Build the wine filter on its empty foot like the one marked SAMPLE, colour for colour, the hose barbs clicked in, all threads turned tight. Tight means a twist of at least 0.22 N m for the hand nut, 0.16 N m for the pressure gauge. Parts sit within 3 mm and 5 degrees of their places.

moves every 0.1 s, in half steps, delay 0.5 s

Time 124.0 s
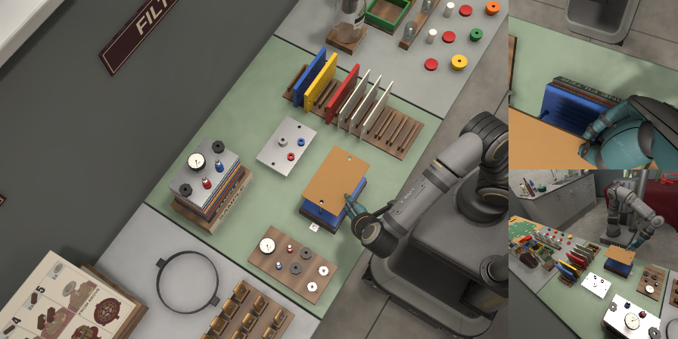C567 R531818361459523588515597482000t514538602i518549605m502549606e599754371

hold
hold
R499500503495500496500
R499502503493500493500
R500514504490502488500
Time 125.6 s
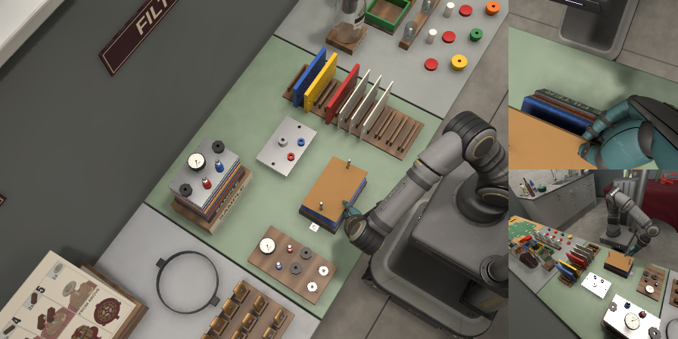C567 R530832361463537585529592472000t514538602i518549605m502549606e592758374

Rt501507497i500496498m501499499
R501502502t500499500i500499500m500499500
R501504502i500501500m500501500
Rt500498500i500501500m499501500
R504502500t500499500i500502500m500503500
R507500496t500498500i500503500m500503500
R512498493t500492501i500506500m500506499
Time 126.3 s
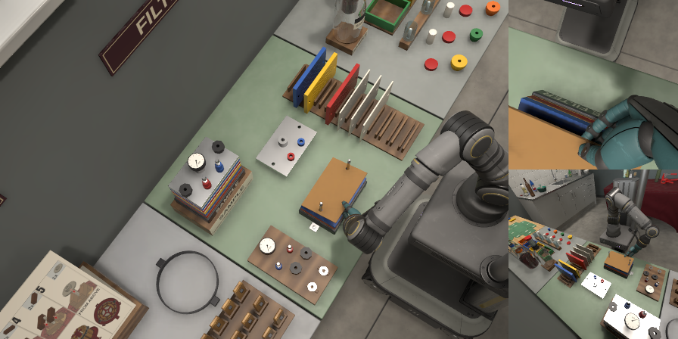C567 R530833362464539585530591471000t514538602i518550605m502549606e591759374

R517498489t499490501i499505500m501504499
R523500488t499491501i499504500
R525500487t499494501i499501500
R527492490498502501500i500499500
R528476499497506502500i500498501
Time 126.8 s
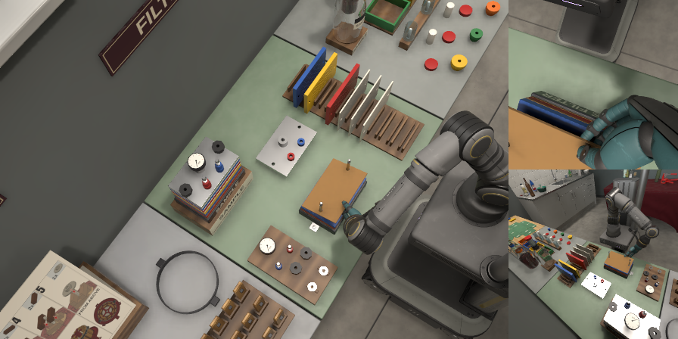C567 R531834361464539585530591471004t514535603i519552605m502552606e591759374

R529456520489518509500i500498500m500499500
R528434548483534518500
R523426570473550529500
R519428583467562537500
R511436585463570542500
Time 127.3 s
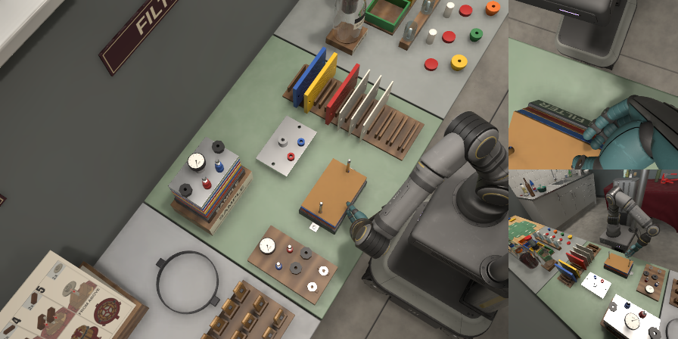C567 R535834359464539585530591471020t513524604i518557605m503556605e593758373

R506444584461574543500
R498450587460576544500
R491456586458576546500
R485460588458578546500
R478464589459578547500
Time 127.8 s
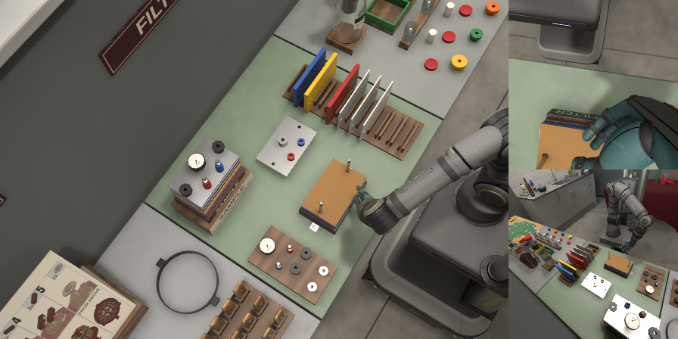C567 R540822367478546586509589455019t513524604i518555605m503555605e611750370

R473468595459578547500
R469472600461576546500
R465478605460576544500
R463482611460576544500
R462488616458576546500
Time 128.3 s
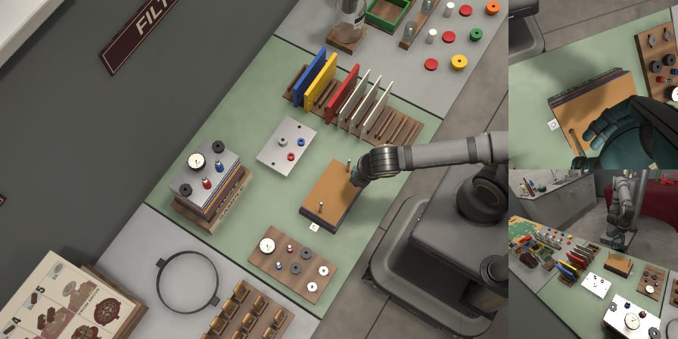C567 R541813384504567574456568441019t513524604i518555605m503555605e624749361

R459492623459576547500
R460496632459576547500
R462502638461578546500
R466508645461576546500
R468514648460576544500
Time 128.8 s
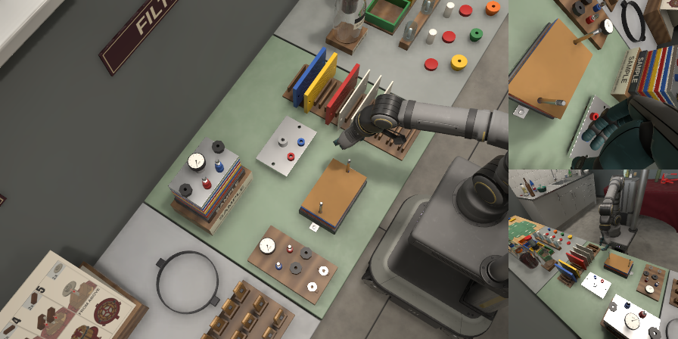C567 R535809402513588546413532463019t513524604i518555605m503555605e623749365

R472522647463570542500
R478528642467562537500
R486536627476550529500
R495542608482534521500
R500546585491520513500
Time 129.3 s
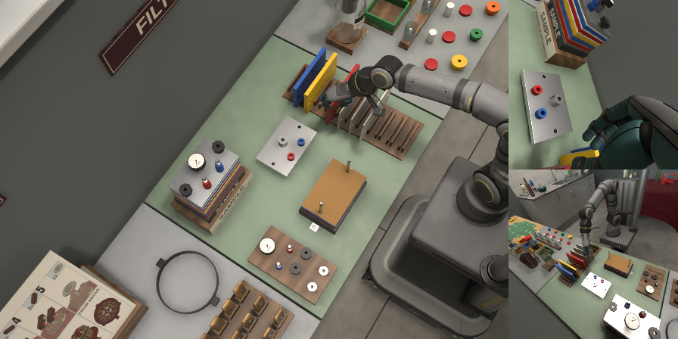C567 R526808427499599514401497511019t513524604i518555605m503555605e617750377

R502546567e496528557
R502542548
R503534531
R501524516
hold
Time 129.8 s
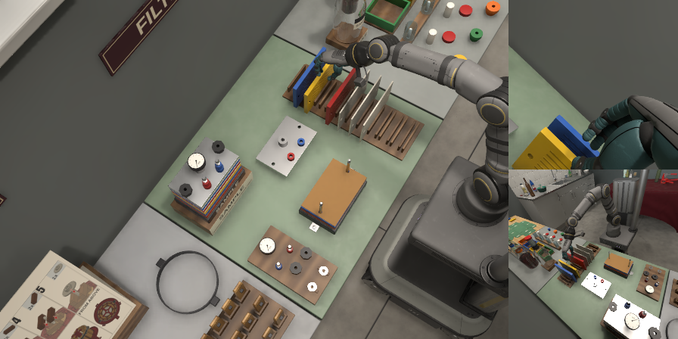C567 R521814453477597497416482552019t513524604i518555605m503555605e611755392

hold
R500500500
hold
hold
hold
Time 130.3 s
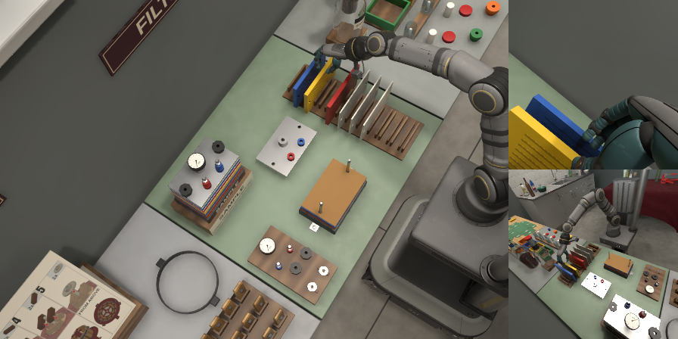C567 R521822463474597496419481555019t513524604i518555605m503555605e610759401

hold
R499500498
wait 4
R502512499
R503526501
R503538501
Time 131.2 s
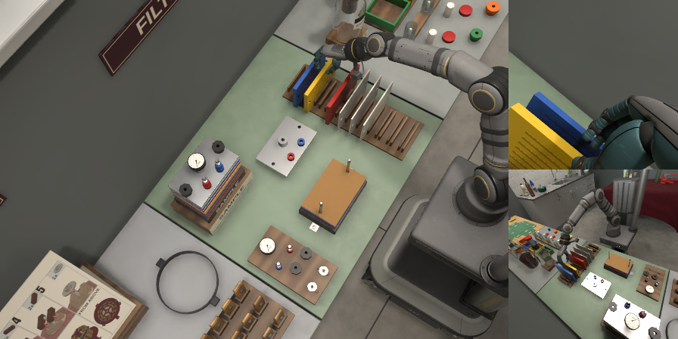C567 R521822463474597497419480555019t513524604i518555605m503555605e610760401

R501540502
R500530500
hold
hold
hold
hold
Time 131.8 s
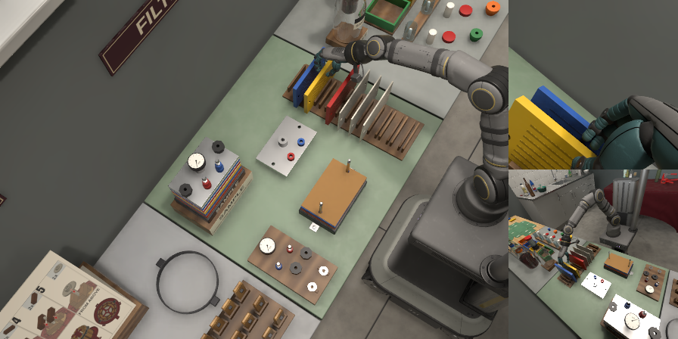C567 R521826463474597497419480555019t513524604i518555605m503555605e610760402

Rt501510499i500495500m500499500
Rt502516496
Rt502516496
Rt503517494i500497500
Rt503518492i500493499
Rt502519491i500493499
Rt502516491i500491498m501497498
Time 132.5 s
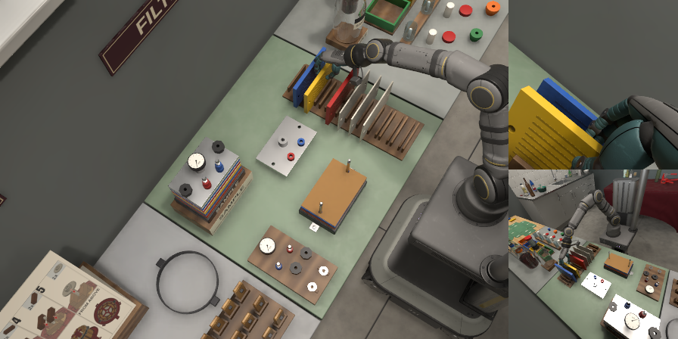C567 R521829463474597497419480555017t513525604i518555605m503555605e610761404

Rt502515492i500489497m501495497
Rt502514493m501493497
Rt501513493m500491496
hold
hold
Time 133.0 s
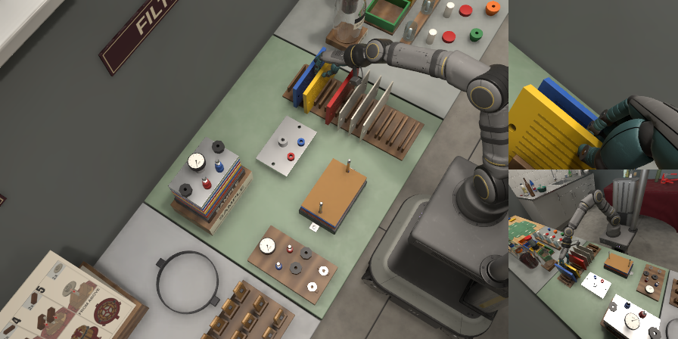C567 R521829463474597497419480555007t515537602i518556607m503557606e610761404

R501482502
R501464502
R501432502
R500406500500498500500
R502380499
R503366493502496499500
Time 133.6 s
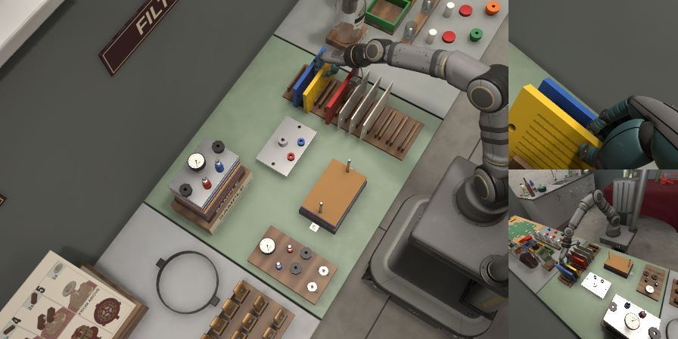C567 R521829463474597497419480555006t515537602i519556607m504556605e610761404

R507368477511486491500
R512382455521474484500
R520408426533458474500
R527430407542446466500
R531450395551438461500
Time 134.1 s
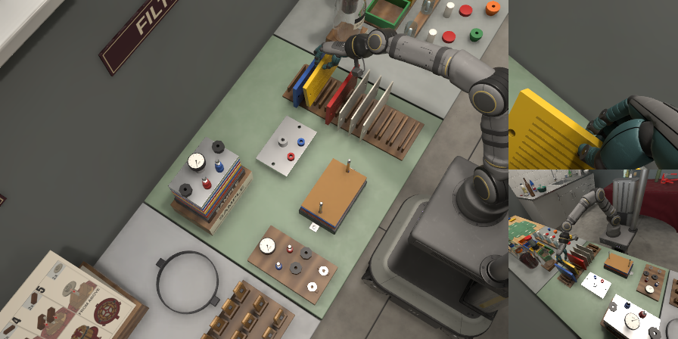C567 R521817463474597496419480555006t515537602i519556607m504556605e611758400

R533464394553434457500
R535472398553432457500
R535478402553432457500
R534482408553432457500
R533486410555432456500
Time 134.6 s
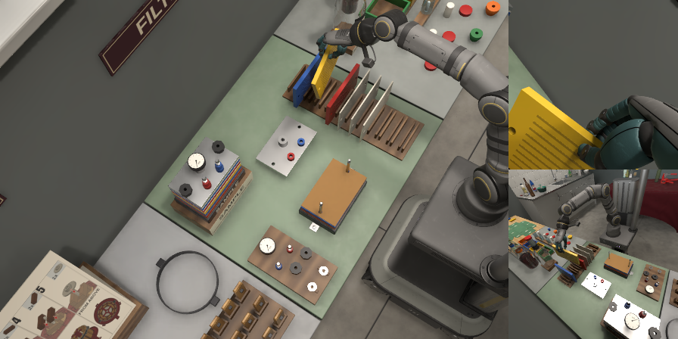C567 R524795454485599508408483535006t515537602i519556607m504556605e613753390

R531488414553432457500
R529490418553432457500
R525494420553432457500
R522498422553432457500
R519502424554432459500
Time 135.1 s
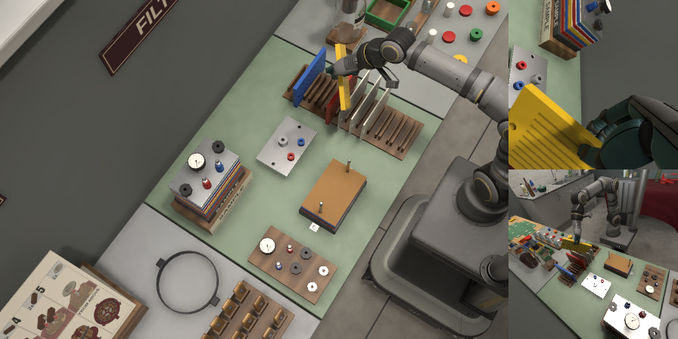C567 R532789435501591542401507487006t515537602i519556607m504556605e619749374

R515504427554432459500
R510508425554432459500
R504512424553434457500
R500516425553434457500
R496522422554434459500e524510471
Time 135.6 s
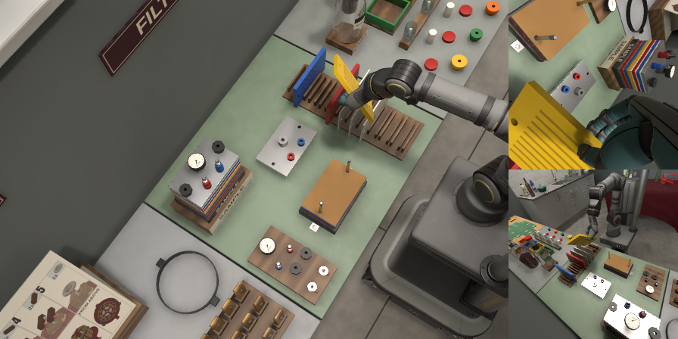C567 R537786419497568573423546455006t515537602i519556607m504555605e625749362

R492528420554432459500e522510474
R487532416554432459500
R483540414554434459500
R481546410551438461500
R483554409542448466500
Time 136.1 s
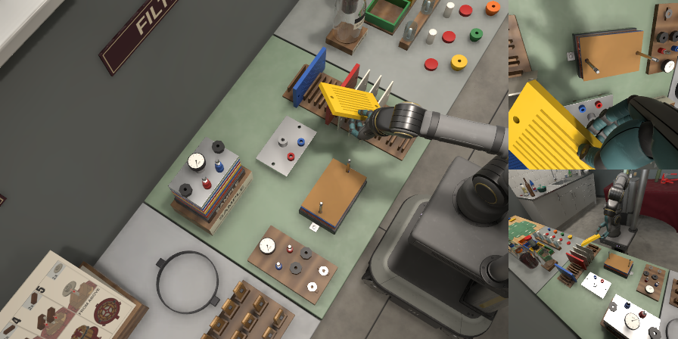C567 R539787404474541588465581452006t515537602i519556607m504555605e632750354

R484558411533458474500
R489562419523472483500e479498501
R494562430512482490500e477498501
R498558444
R500552455
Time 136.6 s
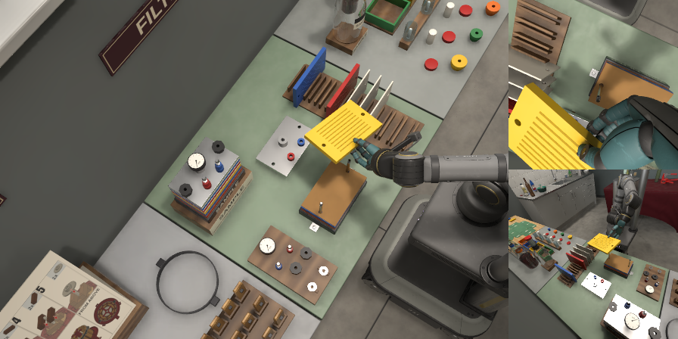C567 R535793386443520580508598481006t515536602i519556607m504555604e635752350

R500540469m499499501
R499530484m499497501
R498518494m499495501
R500508500m500494500
Rm501492499
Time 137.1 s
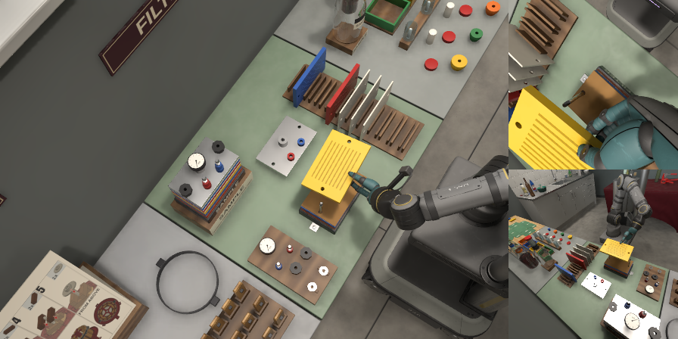C567 R533805370430515569522598501006t515536602i519556607m504555604e631751351

Rm502491497
hold
hold
hold
hold
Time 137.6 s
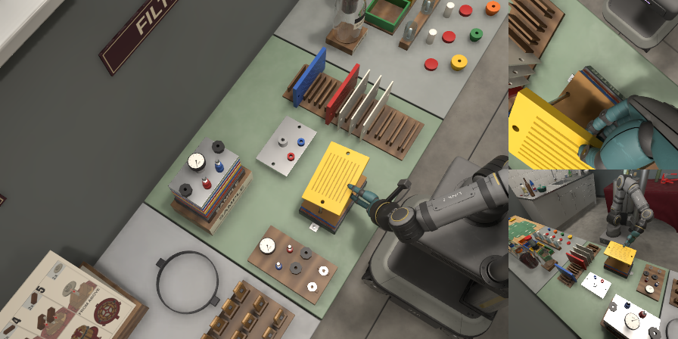C567 R533812366429516569522597501007t514537602i519556607m502556607e628751352

R500498504
hold
R500500504501500502500
R499500503
hold
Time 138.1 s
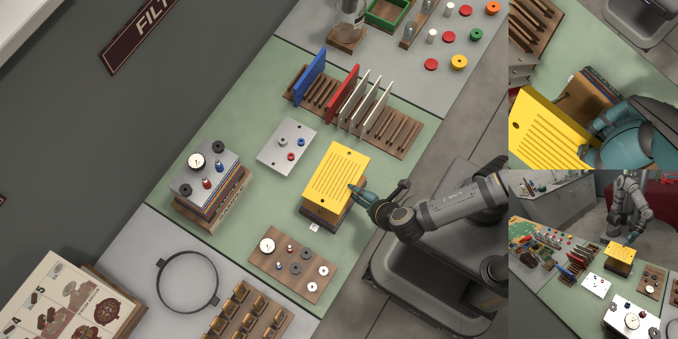C567 R533812366429516569522597500006t515536602i519555607m504555607e628751352

hold
hold
R499504503495502508500
R500510500494504516500
R500516500492506521500
R500518500492506521500
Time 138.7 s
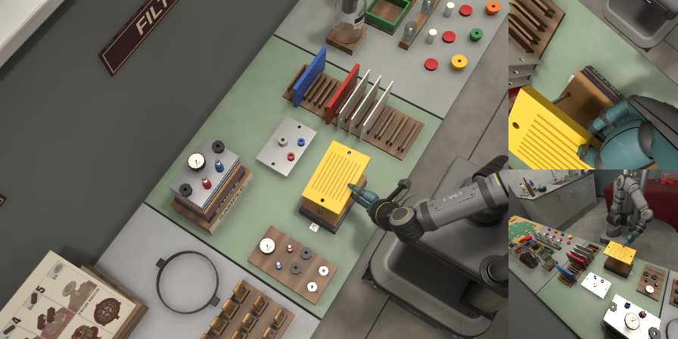C567 R533812366429515569522598501006t515536602i519555607m504555607e628751352

R500520500492504517500
R501520502495502510500
R501520502497502507500
R501520502
R499520503
R499518503
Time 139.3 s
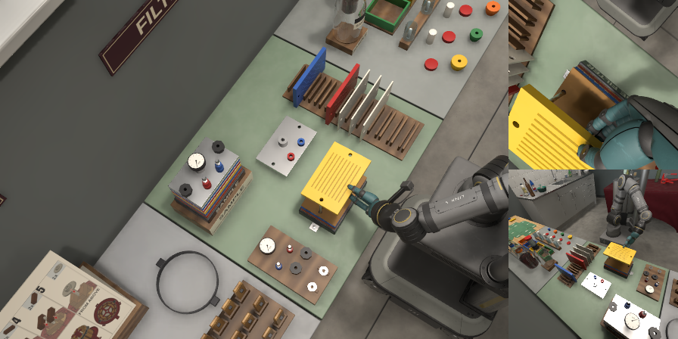C567 R533814366430511570513599497006t515536602i519555607m504555607e630752349

R499512503
hold
hold
hold
hold
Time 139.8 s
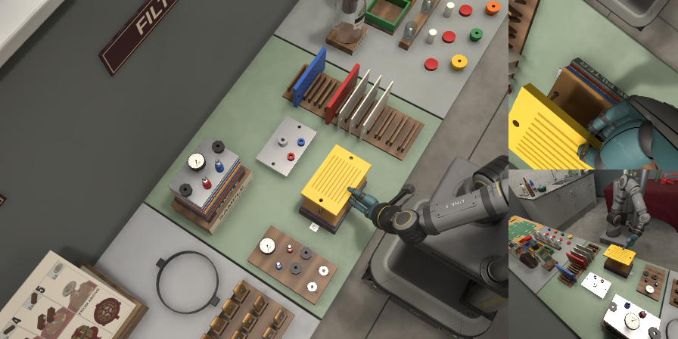C567 R533818366430510571507600494006t515536602i519555607m504555607e630752347

R499498503499498498500
R499500503498496494500
R499508503497496492500
R499522503496498490500
R499540503495500492500
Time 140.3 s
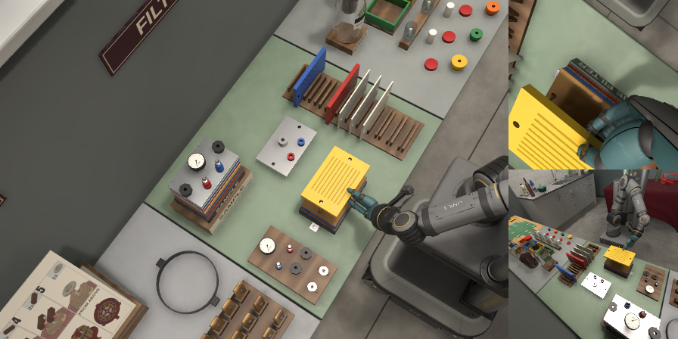C567 R533820366431510571507600494006t515536602i519555607m504555607e629753346

R499554503494500490500
R499552503492500491500
R499544503492500491500
R499526503
hold
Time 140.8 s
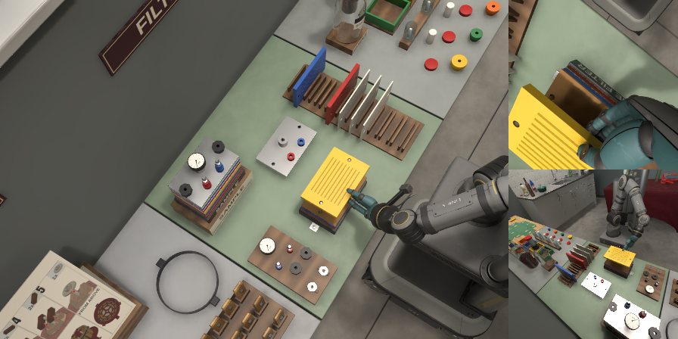C567 R533821366430513570511599493006t515536602i519555607m504555607e628752348

R499504503499500498500
hold
hold
hold
R499500503t500508497i499495499m500500499
